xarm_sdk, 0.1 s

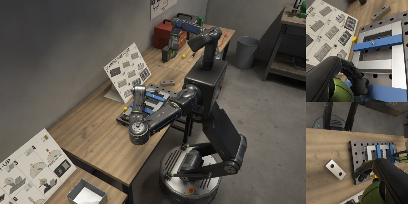R 372 -299 1074, 43 -11 -89, -58 73 -37, 50, tips 15 14 124, 24 79 126, 7 79 126, -10 40 66, -21 39 59. L 350 165 939, 0 -1 -100, -57 82 -1, 29, tips 17 -23 124, 24 -70 126, 6 -64 125, -10 -43 56, -22 -42 51. Base. Camera -221 1087 1892, 36 -67 -65, -88 -47 1
right.set_servo_cartesian([372.1, -298.5, 1074.5, -157.5, 14.4, -135.8])
right.set_gripper_position(446)
right.move_thumb(14.8, 14.0, 124.1)
right.move_index(24.1, 79.1, 125.5)
right.move_middle(6.7, 79.5, 125.5)
right.move_ring(-9.8, 40.2, 66.0)
right.move_little(-21.2, 39.3, 59.5)
left.set_servo_cartesian([349.7, 164.6, 939.0, -179.7, -0.3, -145.1])
left.set_gripper_position(260)
left.move_thumb(16.7, -23.1, 124.0)
left.move_index(24.3, -70.4, 125.5)
left.move_middle(5.6, -64.5, 125.0)
left.move_ring(-10.4, -42.6, 55.6)
left.move_little(-21.9, -41.8, 50.7)
base.move(0.0, 0.0, 0.0)

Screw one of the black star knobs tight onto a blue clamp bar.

right.set_servo_cartesian([372.0, -298.5, 1074.5, -157.4, 14.4, -135.8])
right.move_thumb(14.9, 13.9, 124.1)
right.move_index(24.2, 79.8, 125.6)
right.move_middle(6.2, 79.6, 125.6)
right.move_ring(-9.9, 40.2, 65.8)
right.move_little(-20.7, 39.0, 59.1)
left.set_servo_cartesian([349.2, 164.8, 938.1, -179.7, -0.3, -149.1])
left.set_gripper_position(126)
left.move_thumb(19.9, -57.3, 110.9)
left.move_index(20.2, -45.7, 117.3)
left.move_middle(6.3, -53.0, 120.6)
left.move_ring(-9.8, -42.1, 55.9)
left.move_little(-21.4, -41.6, 51.0)
base.move(-0.1, 0.1, 0.0)
